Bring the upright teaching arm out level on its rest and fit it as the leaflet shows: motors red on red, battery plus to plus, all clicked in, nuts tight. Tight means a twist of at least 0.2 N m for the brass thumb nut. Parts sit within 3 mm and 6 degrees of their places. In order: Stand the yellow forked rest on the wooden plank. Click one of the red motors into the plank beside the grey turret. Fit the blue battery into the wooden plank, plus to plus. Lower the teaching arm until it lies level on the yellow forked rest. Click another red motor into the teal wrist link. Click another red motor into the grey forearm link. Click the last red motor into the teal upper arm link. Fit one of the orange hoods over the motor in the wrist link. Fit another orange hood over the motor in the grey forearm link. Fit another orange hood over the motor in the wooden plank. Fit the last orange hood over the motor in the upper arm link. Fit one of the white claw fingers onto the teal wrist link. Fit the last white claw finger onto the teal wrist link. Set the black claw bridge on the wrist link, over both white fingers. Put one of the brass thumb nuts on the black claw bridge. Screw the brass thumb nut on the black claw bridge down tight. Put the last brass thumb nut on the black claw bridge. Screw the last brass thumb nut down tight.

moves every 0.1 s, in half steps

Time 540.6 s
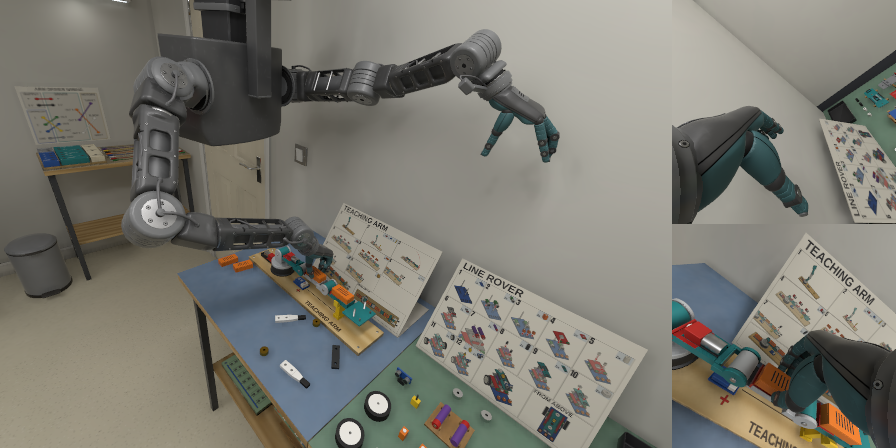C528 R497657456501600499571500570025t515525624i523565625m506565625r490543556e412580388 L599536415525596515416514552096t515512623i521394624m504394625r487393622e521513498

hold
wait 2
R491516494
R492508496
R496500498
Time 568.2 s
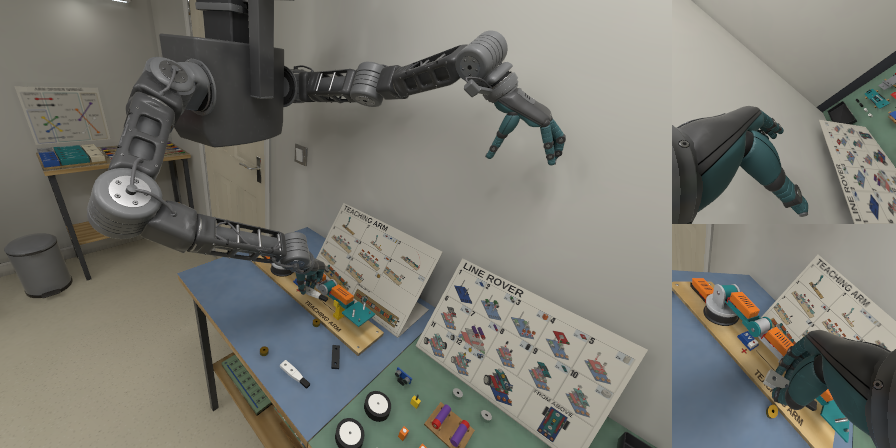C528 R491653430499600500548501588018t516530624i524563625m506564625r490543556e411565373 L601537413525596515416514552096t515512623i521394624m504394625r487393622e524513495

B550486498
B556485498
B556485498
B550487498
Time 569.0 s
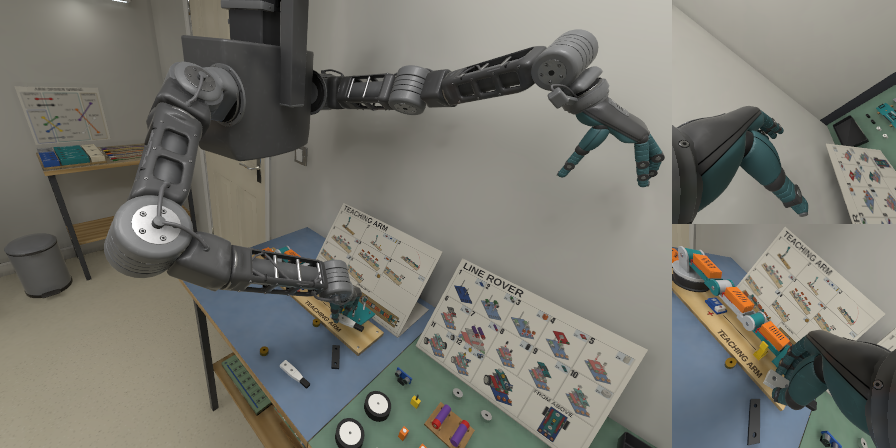C528 R515653404500600499549501587018t516530624i524563625m506564625r490543556e434565348 L625536386525596515416514553096t515512623i521394624m504394625r487393622e548513469

hold
hold
hold
hold
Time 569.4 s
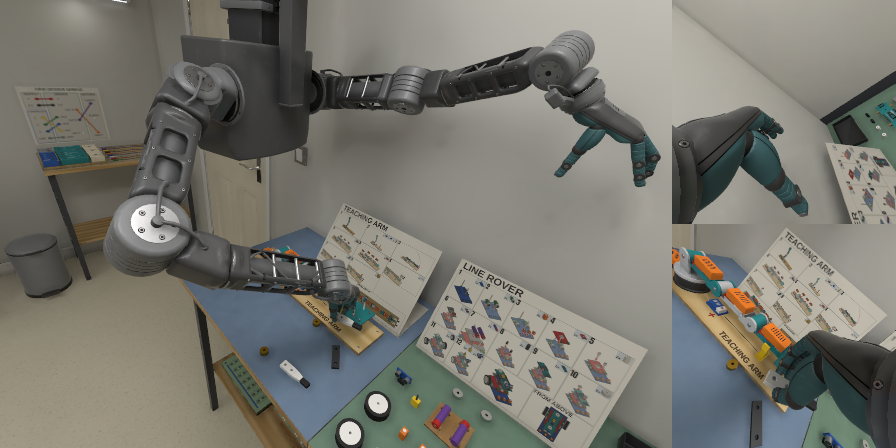C528 R514653405500600499549501587018t516530624i524563625m506564625r490543556e433565349 L624536387525596515416514553096t515512623i521394624m504394625r487393622e548513470

R500484500
R504468502500502500500
R521462514500508500500
R543470530501516502500
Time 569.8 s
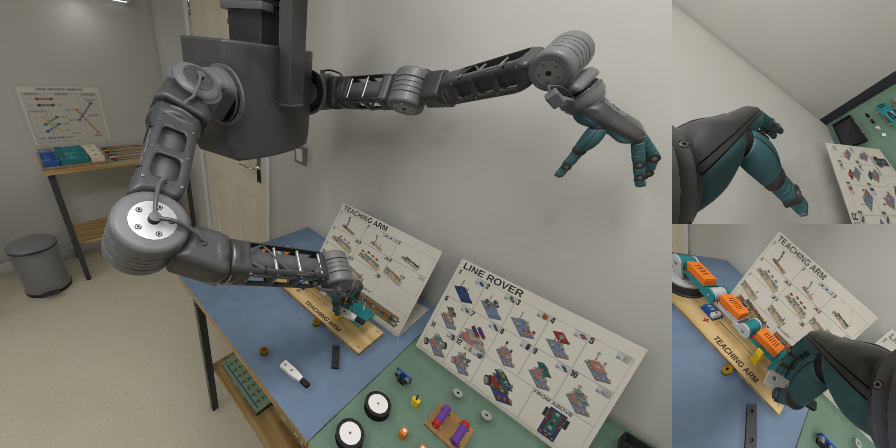C528 R517647407500600500552501585018t516530624i524563625m506564625r490543556e433563348 L624536387525596515416514553096t515512623i521394624m504394625r487393622e548513470

R567490547503522500500
R577510554503528500500
R574518557503528500500
R566518550503526500500
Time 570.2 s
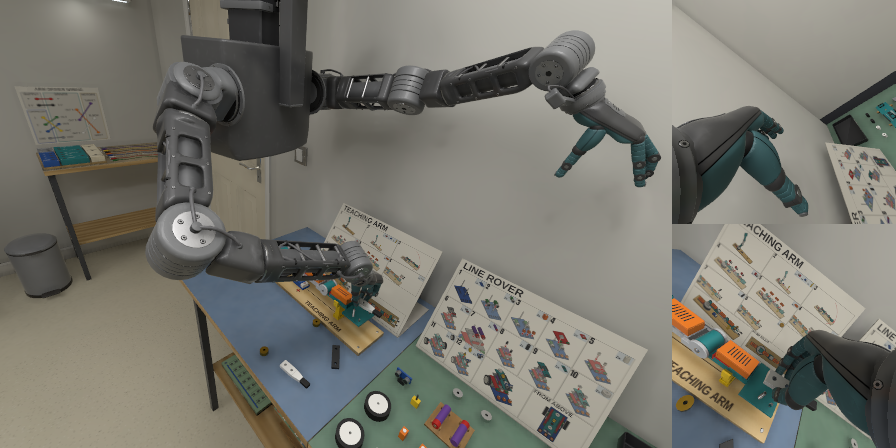C528 R530648416499600502565500576018t516530624i524563625m506564625r490543556e444569354 L624536387525596515416514553096t515512623i521394624m504394625r487393622e548513470

R547522532503518500500
R526524518502510499500
R511516507
R502506503
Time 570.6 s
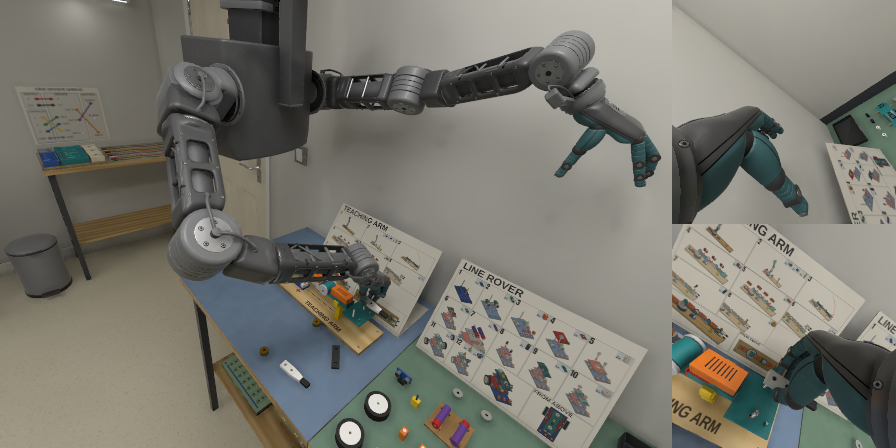C528 R537652421499600503572498570018t516530624i524563625m506564625r490543556e449573359 L624536387525596515416514553096t515512623i521394624m504394625r487393622e548513470

hold
hold
R500500500
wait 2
R501498502
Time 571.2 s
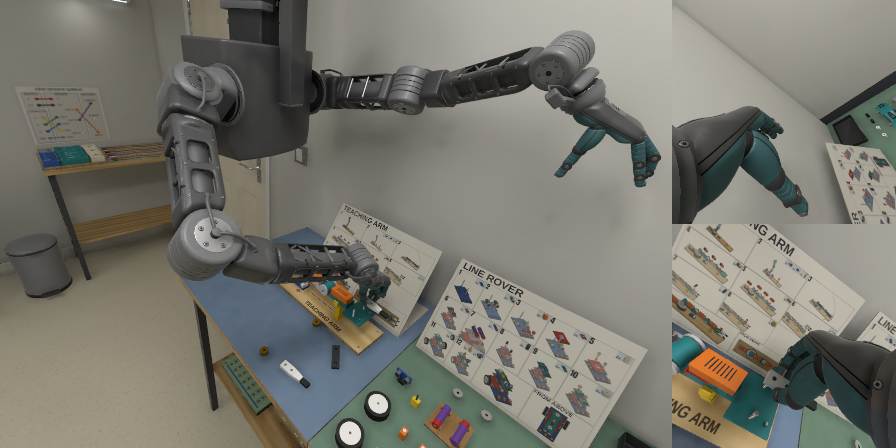C528 R537652421499600503572498570018t516530624i524563625m506564625r490543556e449573359 L624536387525596515416514553096t515512623i521394624m504394625r487393622e548513470

hold
hold
hold
R500504500496502498500
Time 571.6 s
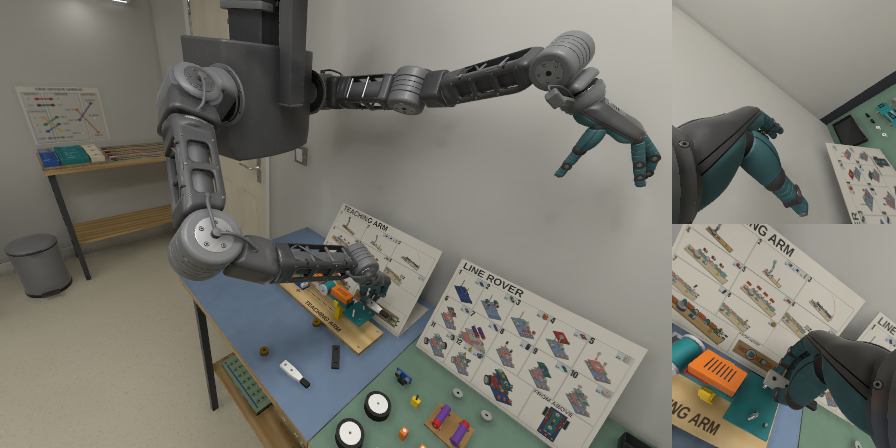C528 R537652421499600503572498570018t516530624i524563625m506564625r490543556e449573359 L624536387525596515416514553096t515512623i521394624m504394625r487393622e548513470

R501506502494502495500
hold
hold
hold
R501502502497500500500
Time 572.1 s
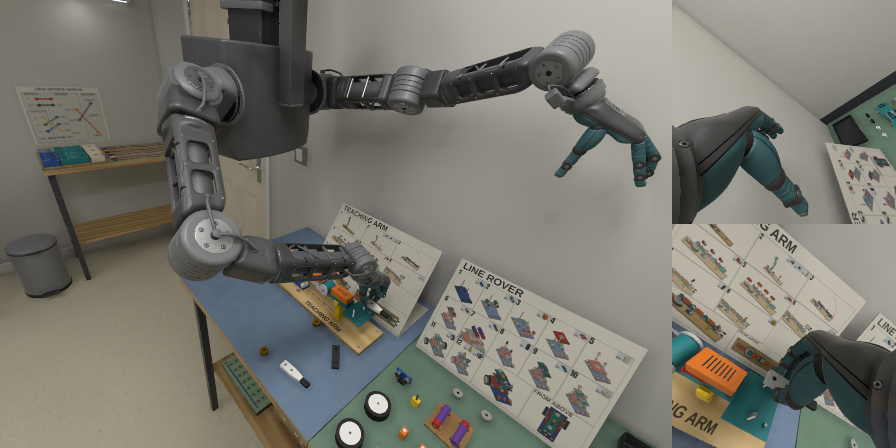C528 R538653421502600500572499569018t516530624i524563625m506564625r490543556e449574359 L624536387525596515416514553096t515512623i521394624m504394625r487393622e548513470

hold
R501504502
R500506500
R500508500e504498499
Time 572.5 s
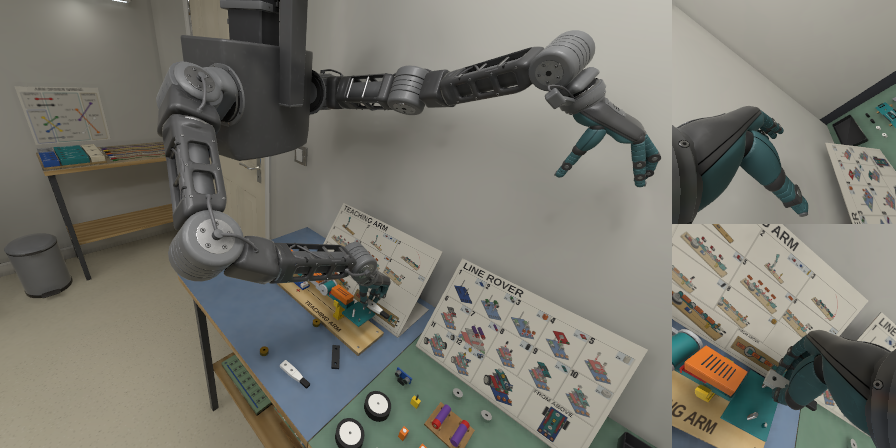C528 R538654422502600499572499569018t516530624i524563625m506564625r490543556e449574360 L624536387525596515416514553096t515512623i521394624m504394625r487393622e548513470

R500508500e504498499
Re503498500
R500502500
hold
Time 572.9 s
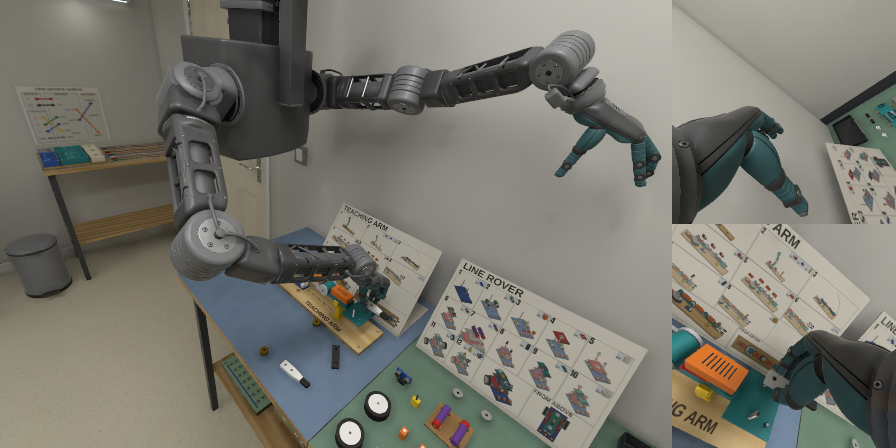C528 R538655422502600499572499569018t516530624i524563625m506564625r490543556e450574360 L624536387525596515416514553096t515512623i521394624m504394625r487393622e548513470

Rt502510498m499495498
hold
R500508500
R500516500
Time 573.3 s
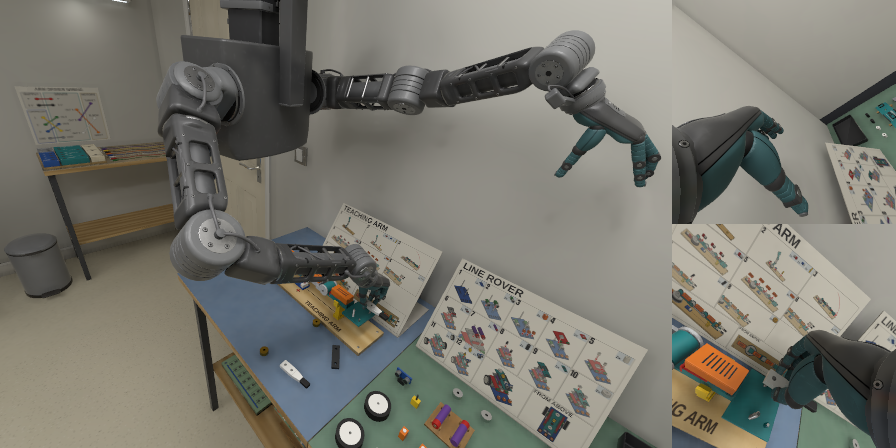C528 R538655421502600499572499569018t517530624i524563625m506563625r490543556e450574360 L624536387525596515416514553096t515512623i521394624m504394625r487393622e548513470

R498522501
R501522502
R500522500
R500520500499500498500
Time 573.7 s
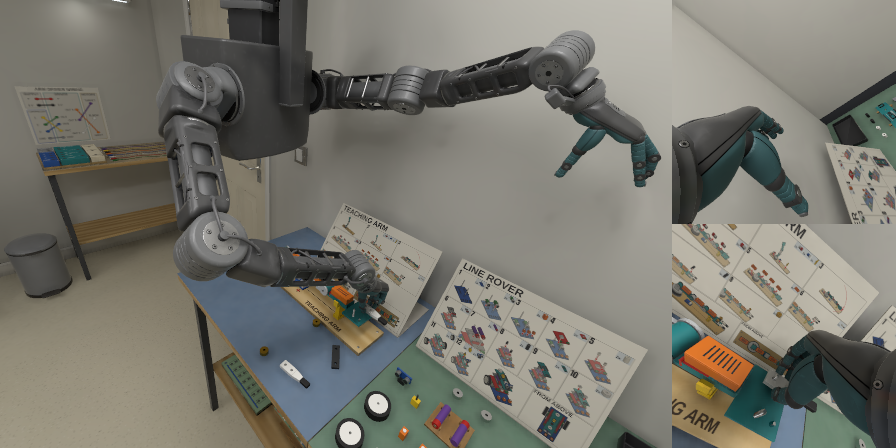C528 R538660422502600499572499569018t517530624i524563625m506563625r490543556e451576362 L624536387525596515416514553096t515512623i521394624m504394625r487393622e548513470

hold
R499506498
hold
hold
Rt500505498i499497499m500498499
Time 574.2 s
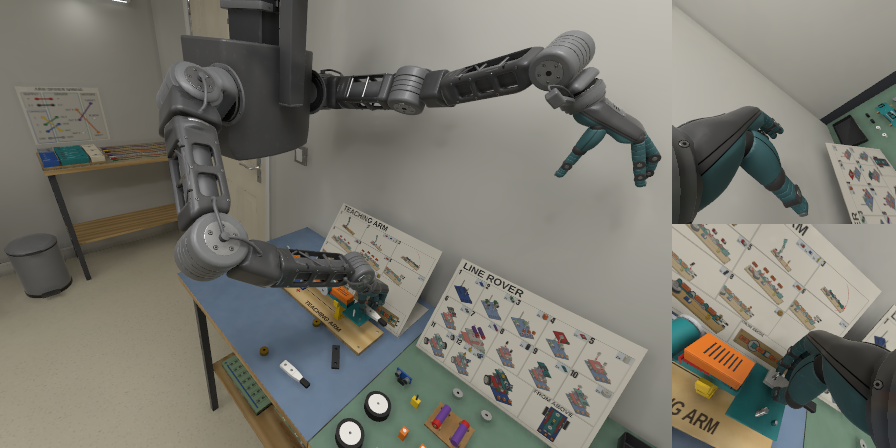C528 R538661422502600499572499569018t518530624i524563625m506563625r490543556e451576362 L624536387525596515416514553096t515512623i521394624m504394625r487393622e548513470

R497504500t499500500i500499500m500499500
Rt500498500i500502500m500502500
R499498498t500495500i500504500m500504500
R499484498t500493500i500507500m500507500r500499502
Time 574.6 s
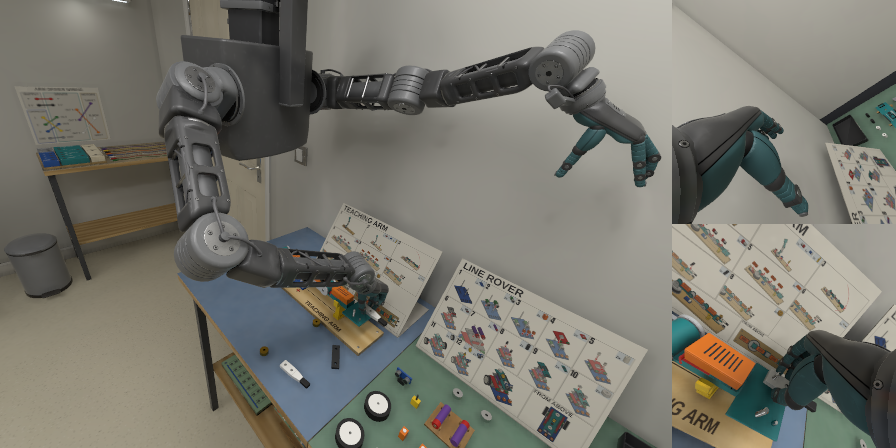C528 R538661422502600499572499569022t517529624i524566625m506565625r490543556e450576362 L624536387525596515416514553096t515512623i521394624m504394625r487393622e548513470

R499466498t499493500i500506500r500498506
R495442494t498496500i500503500r500497507
R486432488500498500500r500498506
R461448469501496502500r500499504
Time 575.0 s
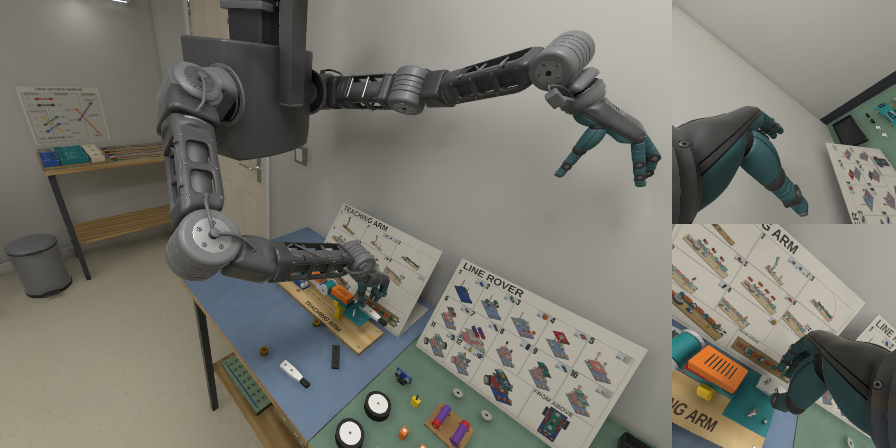C528 R537650421503600498572499569034t516522624i524571625m506571625r490540563e448573358 L624536387525596515416514553096t515512623i521394624m504394625r487393622e548513470

R436476451501496502500
R421508437501496502500r500500502
R419528438501494502500e434470467
R421538437501494502500e441470472
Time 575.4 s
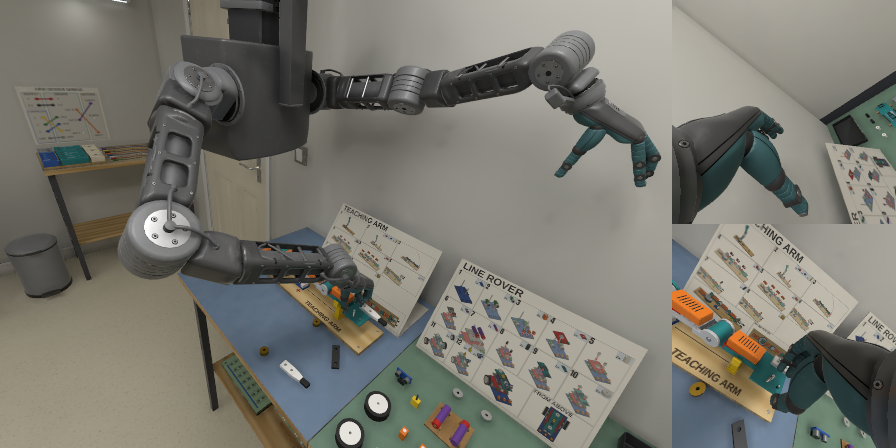C528 R522650409502600499570499572034t516522624i524571625m506571625r490540566e435566350 L624536387525596515416514553096t515512623i521394624m504394625r487393622e548513470

R421538434500494503500
R420540436
R421540437501494502500
R421538437
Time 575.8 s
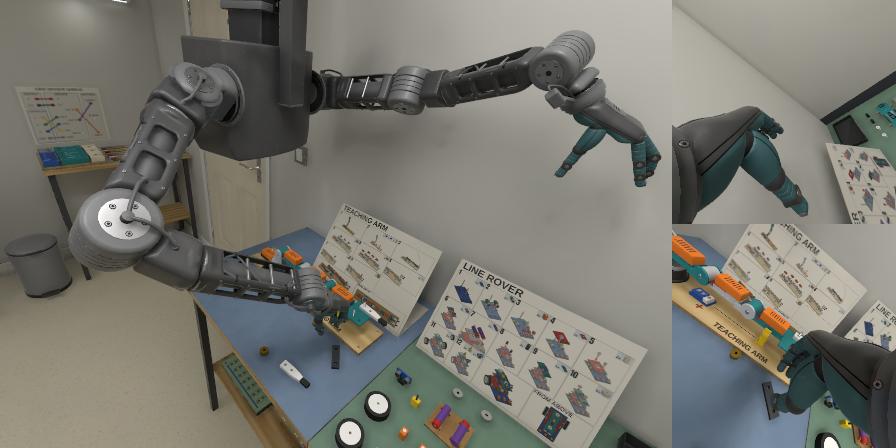C528 R506658396501600499567500574034t516522624i524571625m506571625r490540566e422561346 L624536387525596515416514553096t515512623i521394624m504394625r487393622e548513470

R423536436500494500500
R425536442
R434534447500496500500
R455532461500496500500
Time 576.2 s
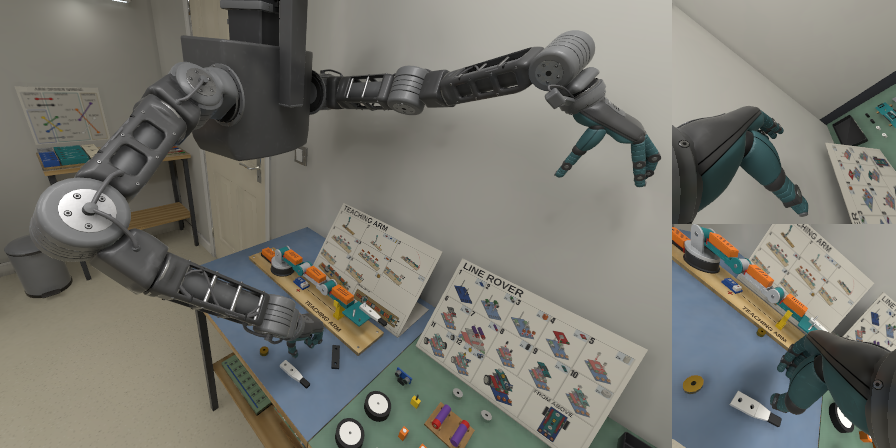C528 R491665384501600499565500576034t516522624i524571625m506571625r490540566e412558346 L624536387525596515416514553096t515512623i521394624m504394625r487393622e548513470

R473530478
R491520492
hold
hold
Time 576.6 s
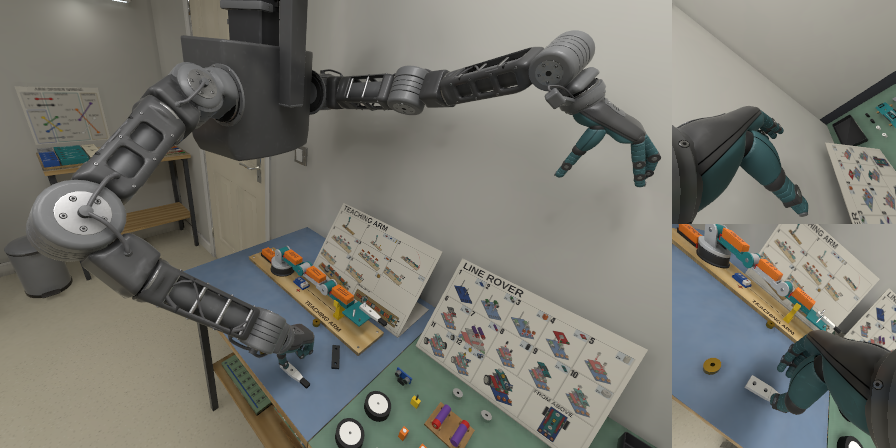C528 R487669381501600500564500577034t516522624i524571625m506571625r490540566e410560347 L624536387525596515416514553096t515512623i521394624m504394625r487393622e548513470

hold
R493514508501500502500
R487532513t500504500i499497500m500499500r500500499
R484546515t499503500i500498500m501498500r500501500
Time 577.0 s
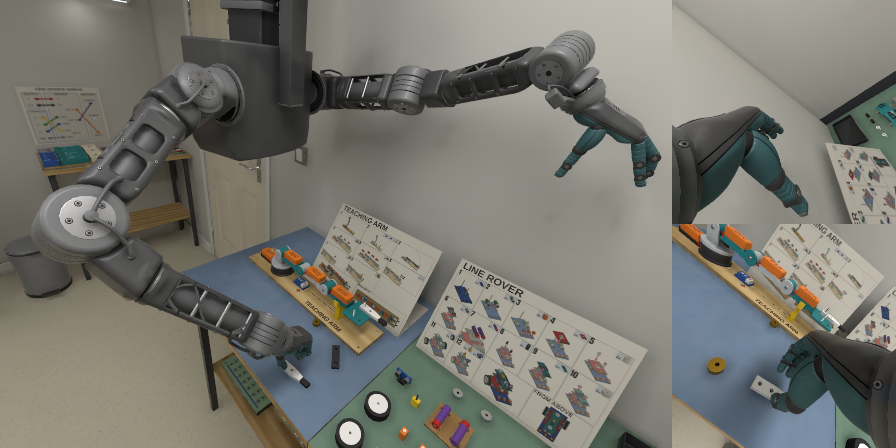C528 R485674383500600500564500577032t516524624i523570625m506570625r490540566e411561348 L624536387525596515416514553096t515512623i521394624m504394625r487393622e548513470

R489548511t500503500i500498500r500500499
R493546508t500499500m500501500r500500501e517526512
R497538502t500503500i500497500m500499500r500500499e516520511
R500522500t500499500i500499500m500501500r500500501e511514507
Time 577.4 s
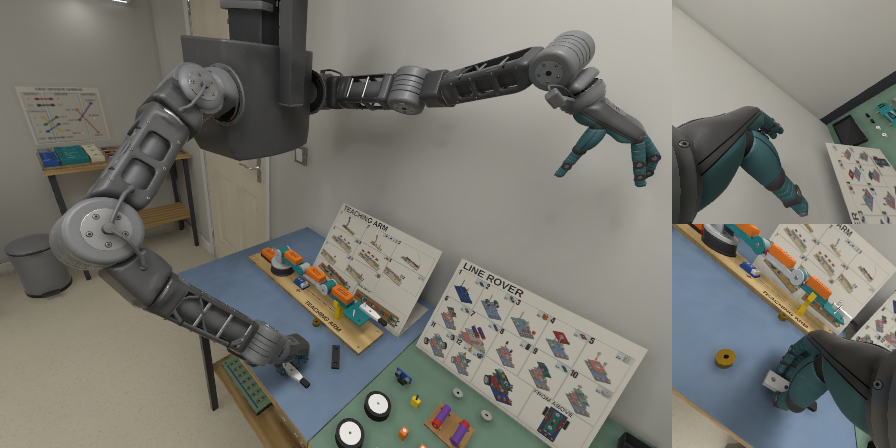C528 R484681384500600500564500577029t515525624i524568625m506570625r490540566e413567350 L624536387525596515416514553096t515512623i521394624m504394625r487393622e548513470

Rt500503500i500498500m500498500r500500499e502506503
Rt500499501i500501500m500500501r500500501
Ri500502500m500499500
Rt499504500i500495500m500495500
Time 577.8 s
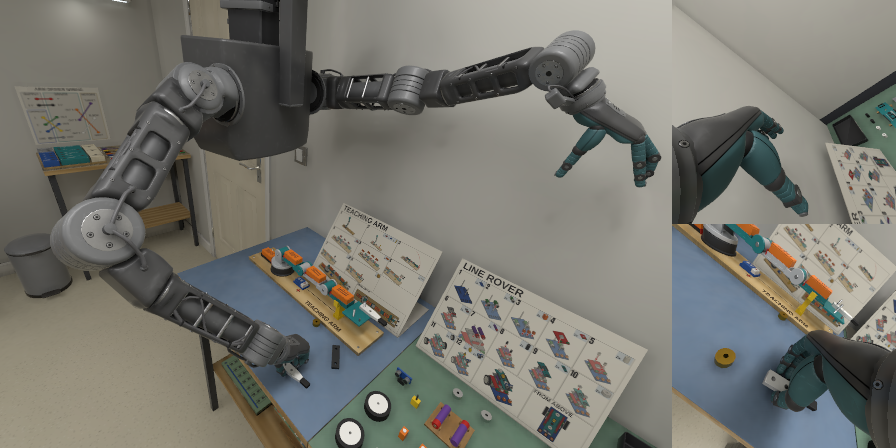C528 R484682384500600500564500577028t516526624i524568625m506569625r490540566e414567350 L624536387525596515416514553096t515512623i521394624m504394625r487393622e548513470

R498504501t499505500i500495500
R497502502500498500500i500495500m500495500
R497502502t499506500i500493500m500495500
R500502503t499506500i500494500m500495500
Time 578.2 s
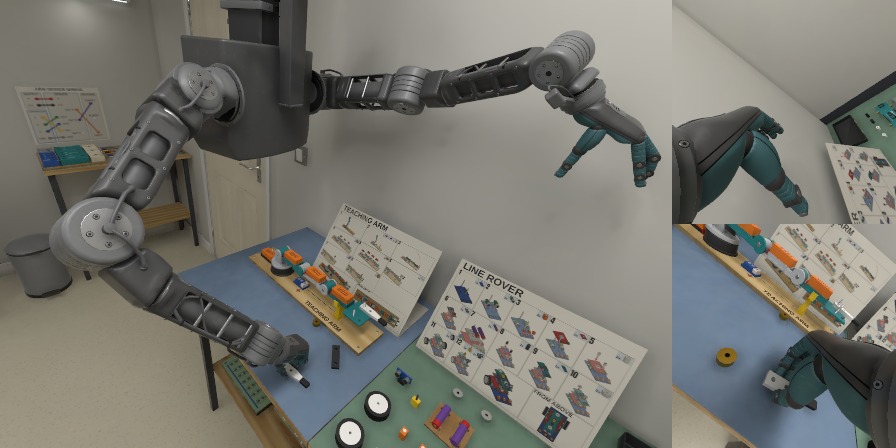C528 R484682383500600499563501578021t515528625i524563626m506563625r490540566e414567350 L624536387525596515416514553096t515512623i521394624m504394625r487393622e548513470

Rt500503500i500498500m500499500
Rt500508498i499498499m500499499r500500499
Rt501512496i499496498m500497498r500500497
Rt501515496i499494498m499495498
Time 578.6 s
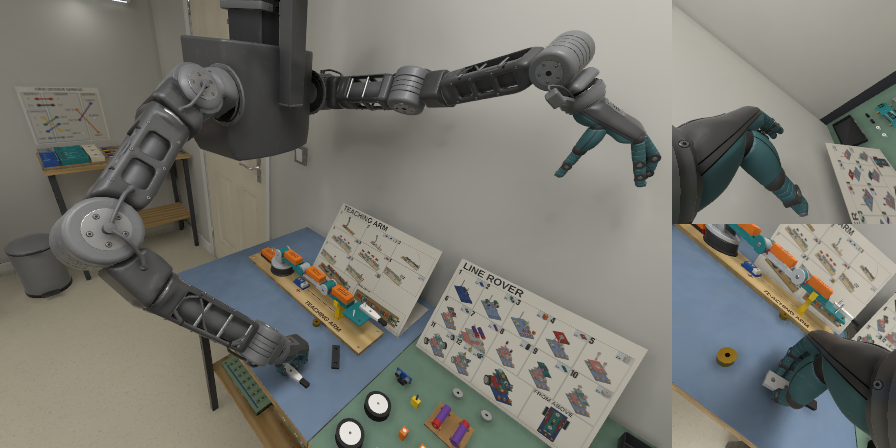C528 R484682383500600499563501578019t515528625i524562626m507562625r490540565e414566350 L624536387525596515416514553096t515512623i521394624m504394625r487393622e548513470

R500498503t501514496r500500497
R500484503i499493498m500494498r500500497
R505466504r500500497
R520446510500502500500r500500497
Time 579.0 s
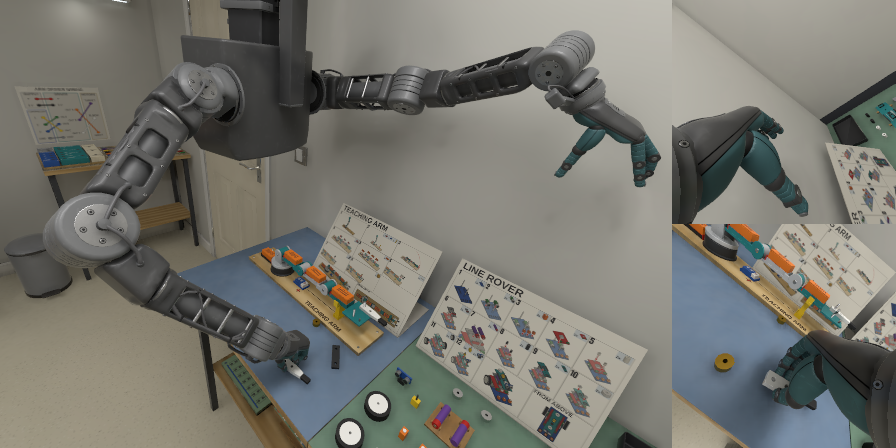C528 R485677384500600500563501578018t515529625i524562626m507562625r490541561e413565349 L624536387525596515416514553096t515512623i521394624m504394625r487393622e548513470

R538436523501504502500
R558438539501506502500r500501497
R574444547501508502500
R582448553500508500500
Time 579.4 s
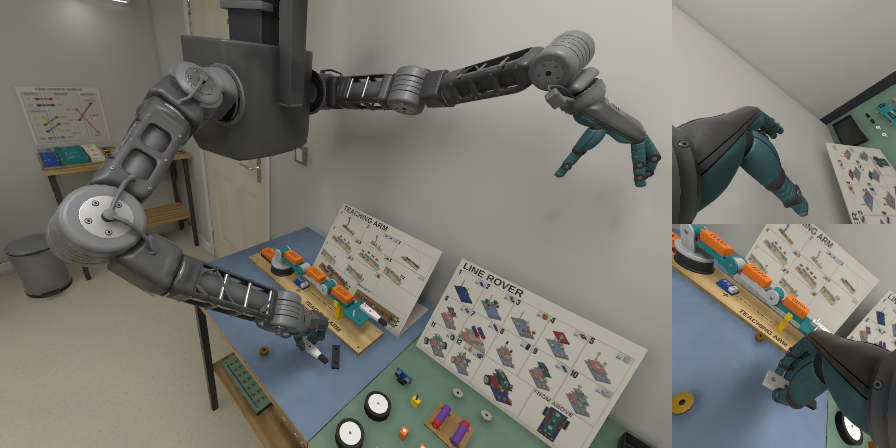C528 R497665392499600500567500575018t515529625i524561626m507562625r490541558e418561346 L624536387525596515416514553096t515512623i521394624m504394625r487393622e548513470

R583450555500508500500r500501498
R580450554501508502500
R582448553501508502500
R583448552500508500500
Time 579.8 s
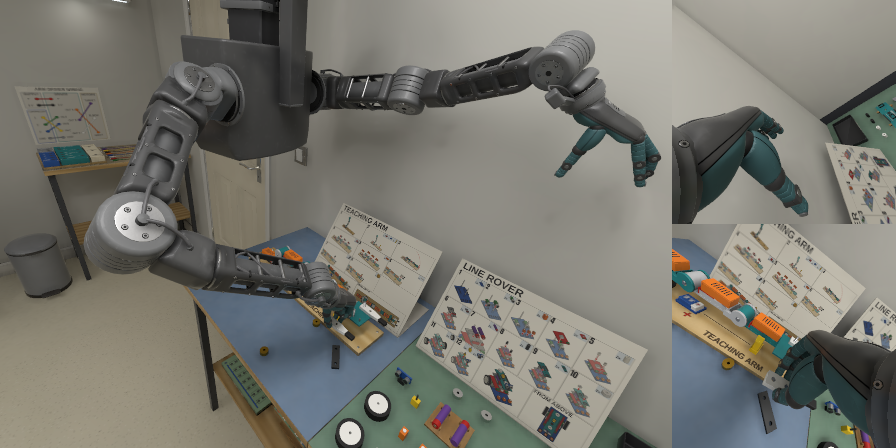C528 R514654403498600501571501571018t515530625i524561626m507562625r490542556e428563347 L624536387525596515416514553096t515512623i521394624m504394625r487393622e548513470

R582452553500508500500
R576464550500508500500e565514518
R567480544500506500500
R542506528500504500500
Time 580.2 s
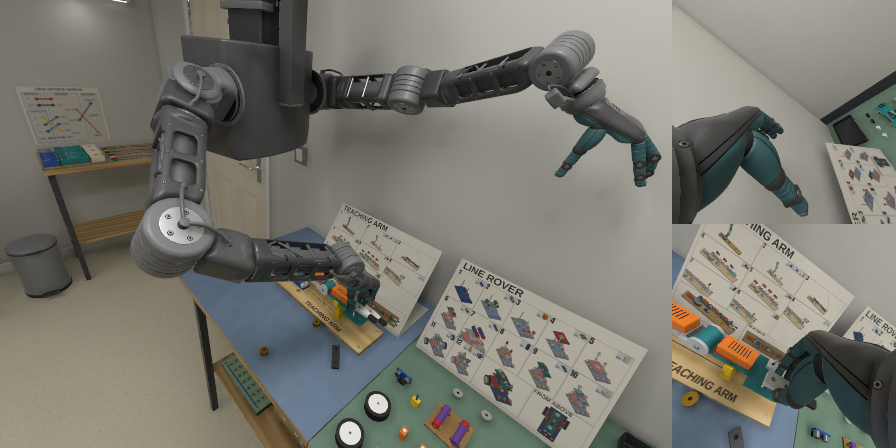C528 R529648413498600501574501567018t515530625i524561626m507562625r490542556e441566351 L624536387525596515416514553096t515512623i521394624m504394625r487393622e548513470

R517526512
R501526502
hold
hold
hold
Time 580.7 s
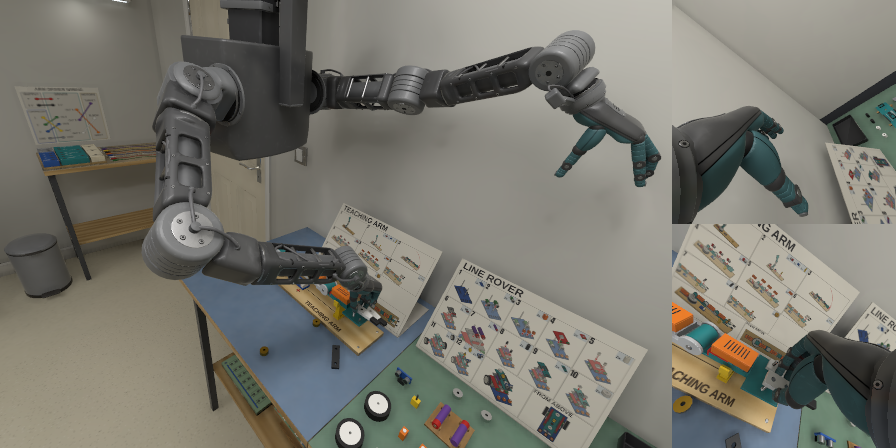C528 R530652414498600501574501567018t515530625i524561626m507562625r490542556e443569353 L624536387525596515416514553096t515512623i521394624m504394625r487393622e548513470

hold
hold
R499504498498500497500
R499508498498500494500
R497510500
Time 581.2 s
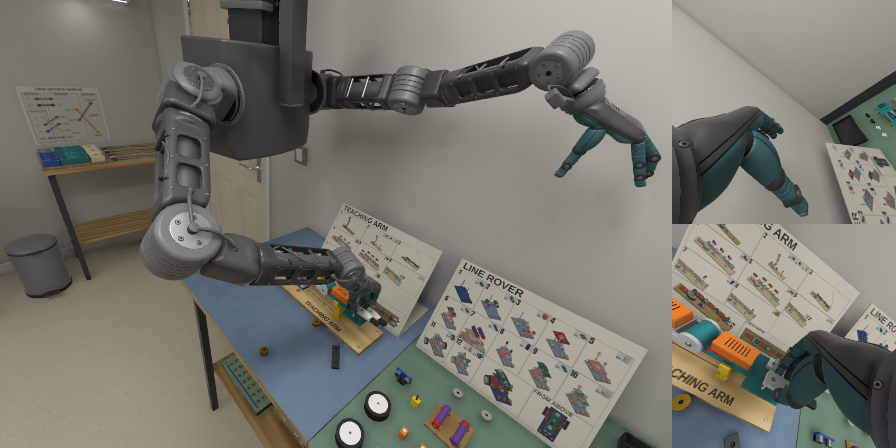C528 R530653414500600500574500567018t515530625i524561626m507562625r490542556e443569353 L624536387525596515416514553096t515512623i521394624m504394625r487393622e548513470

R499510498499500498500
R500510500
R500508500
hold
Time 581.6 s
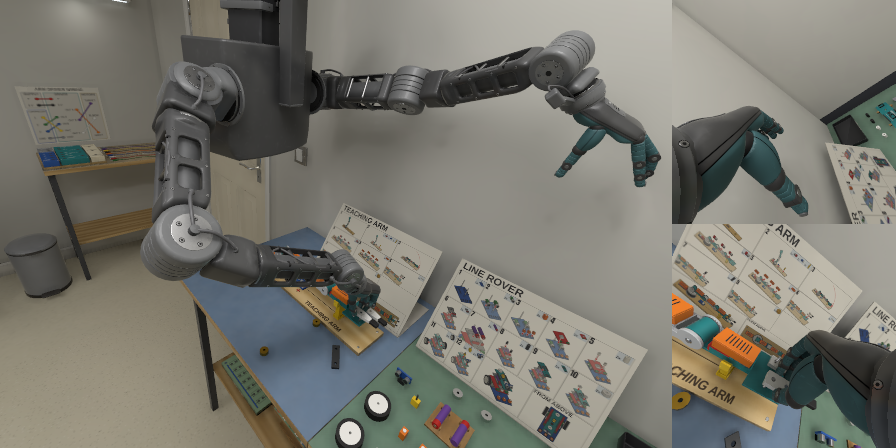C528 R530655413501600499574500567018t515530625i524561626m507562625r490542556e442570354 L624536387525596515416514553096t515512623i521394624m504394625r487393622e548513470

hold
hold
R500510500
R500518500
R500522500
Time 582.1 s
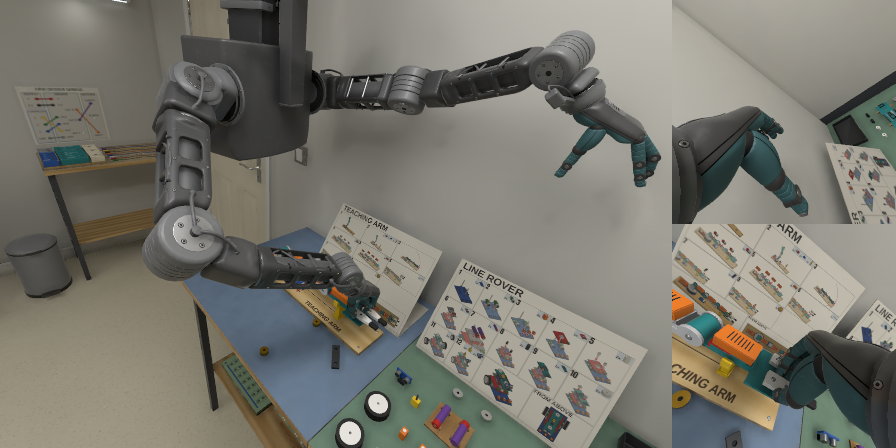C528 R530657413501600499574500567018t515530625i524561626m507562626r490542556e443571354 L624536387525596515416514553096t515512623i521394624m504394625r487393622e548513470

R500522500t502513497m499493497r500501500
R500522500
R500520500
R500512500
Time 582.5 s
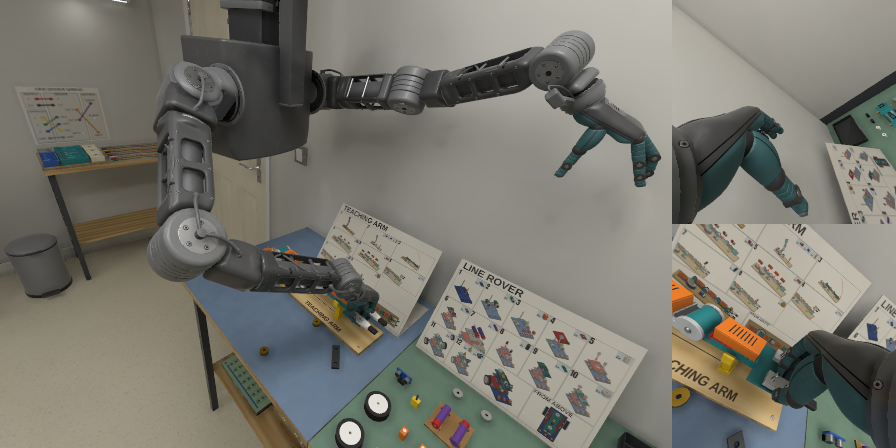C528 R530661413501600500574499567018t516529625i524561626m506562625r490543556e443572356 L624536387525596515416514553096t515512623i521394624m504394625r487393622e548513470

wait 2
Rt500507498i499497499m500497499
R497504500t500501500i500500501m500500501
Rt500498500i500502500m500502500
R499500498t500496500i500505500m500504500
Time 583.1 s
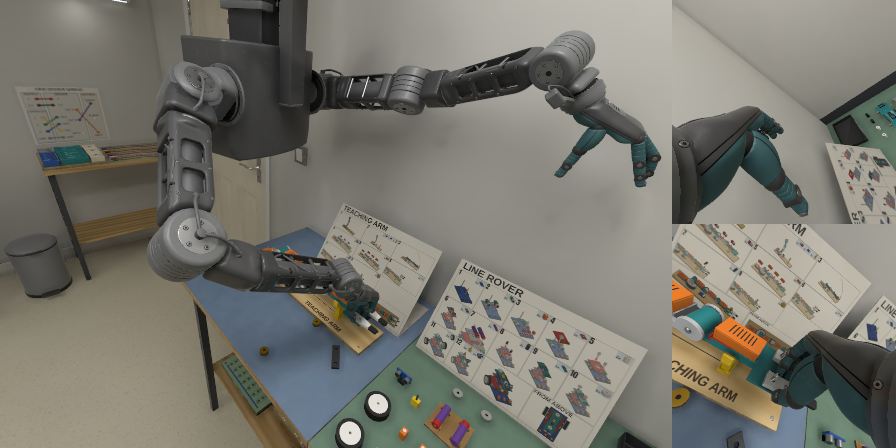C528 R530661414501600500574499567021t515527625i524562626m506563626r490543556e443572356 L624536387525596515416514553096t515512623i521394624m504394625r487393622e548513470

R499486498t500492499i500511499m500509499r500499502
R498468497500502500500t500494500i500512500r500498506
R491456485500516500500t500498500i500506500m500505500r500497507
R480460467500532500500i500501500r500498506
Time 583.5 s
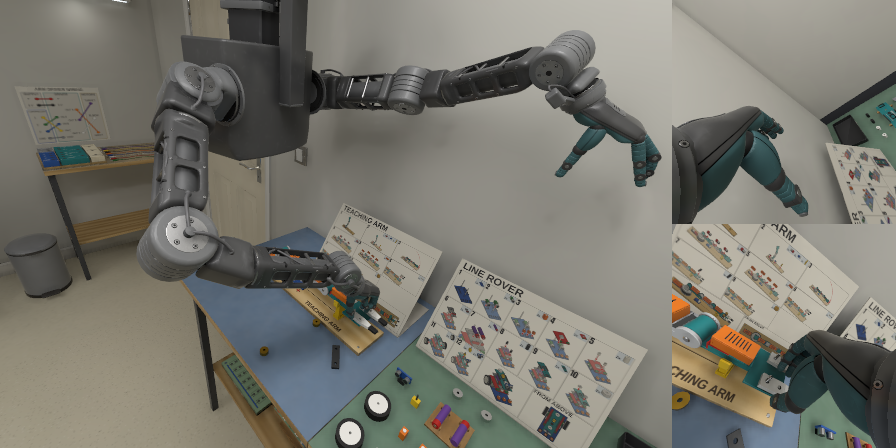C528 R529655412501600499577499564036t515521625i524573625m506571625r490541561e441571354 L624536387525596515416514553096t515512623i521394624m504394625r487393622e548513470

R468488452500548500500r500499504
R460520442500560500500i500499500r500500503
R458540439501564502500
R459544438501564502500
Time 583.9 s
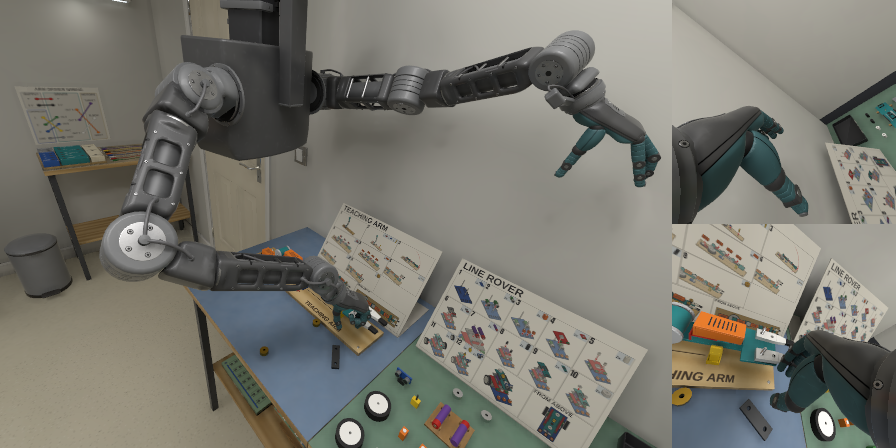C528 R521658400500600500597500525035t515522625i524572625m506572625r490540566e425574355 L624536387525596515416514553096t515512623i521394624m504394625r487393622e548513470

R464550444498558501500
R469556453498548501500
R482554473500528500500
R493544488499512498500
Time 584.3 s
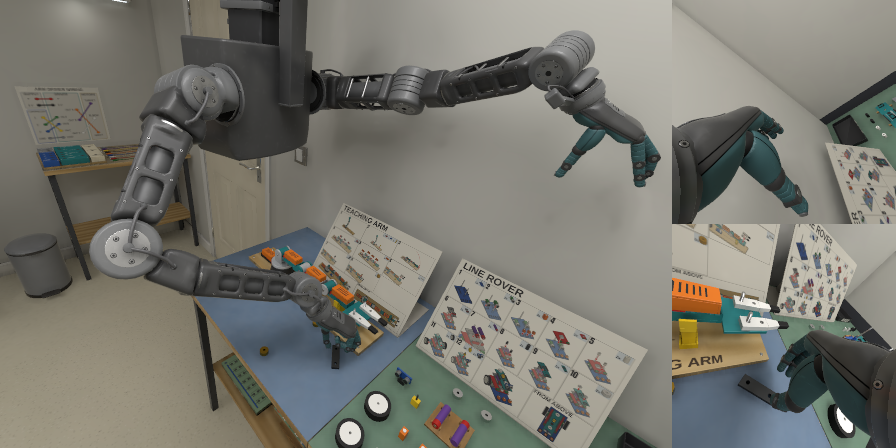C528 R515668391500600500600500497035t515522625i524572625m506572625r490540566e415580361 L624536387525596515416514553096t515512623i521394624m504394625r487393622e548513470

R499526498
hold
hold
hold
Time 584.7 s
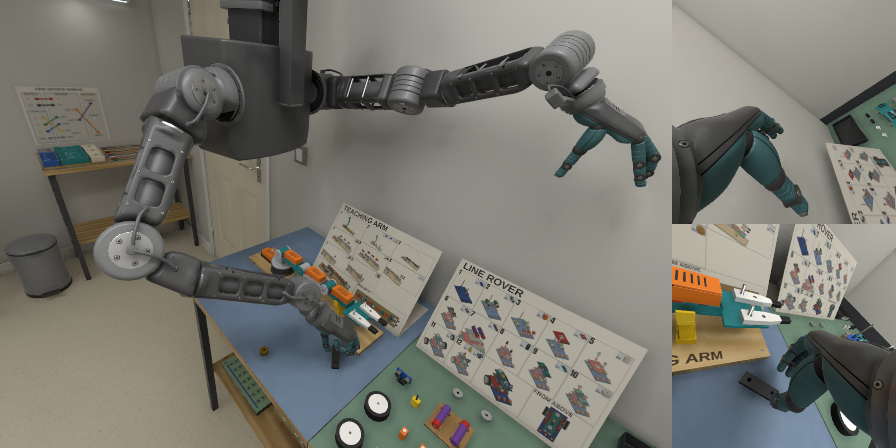C528 R515671391500600500600500496035t515522625i524572625m506572625r490540566e415582363 L624536387525596515416514553096t515512623i521394624m504394625r487393622e548513470

R502514509t500502499
R502528519t500507499i499498500m500498500r500500499
R503540523501500502500t500502500i500497500m500497500r500500501e516518518
R501542517t500503500i500498500m500498500r500500499
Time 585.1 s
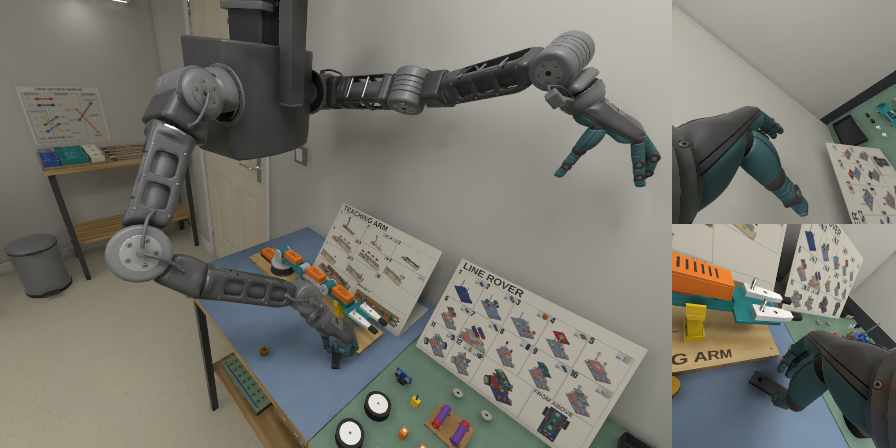C528 R516677395500600500600500496029t515526624i524569625m506569625r490540566e416585365 L624536387525596515416514553096t515512623i521394624m504394625r487393622e548513470

R502540506500498500500t500499500i501500500r500500501
R498536504i500499500
R498520501
R500506500i500499500
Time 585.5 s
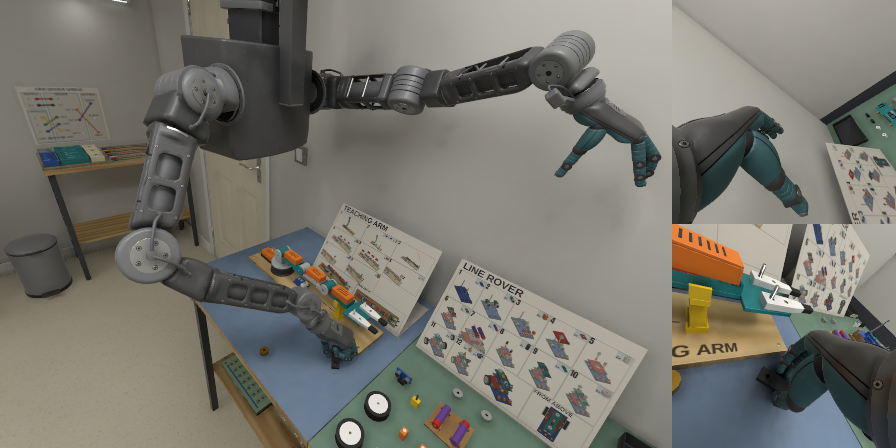C528 R516682396500600500600500497028t515525624i524568625m506569625r490540567e418587368 L624536387525596515416514553096t515512623i521394624m504394625r487393622e548513470

Ri500501500
Rt499500500
Rt499504500i500496500m500496500
hold
R497502500m500495500
R497502500t500506500i500495500m500496500
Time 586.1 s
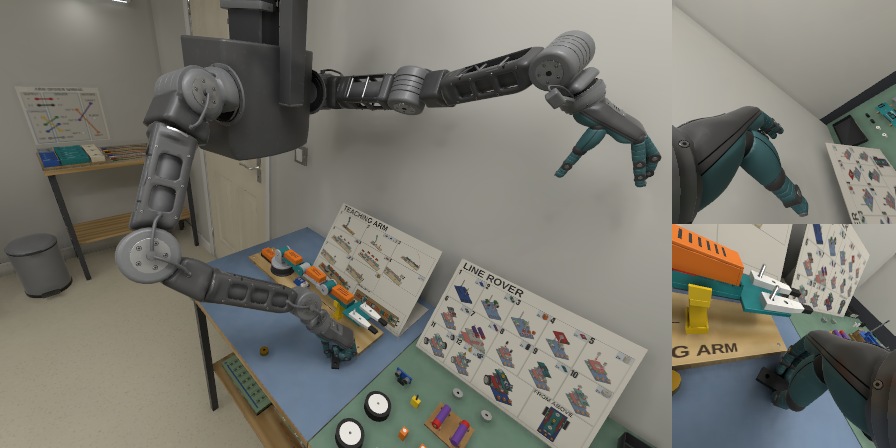C528 R516682396500600500600500497025t515526625i524566625m506565625r490540567e418587368 L624536387525596515416514553096t515512623i521394624m504394625r487393622e548513470

Ri500495500m500496500
Rt500506500i500495500m500495500
Rt500502499i499494500m500495500
Rt500506498i499498499m500499499r500500499
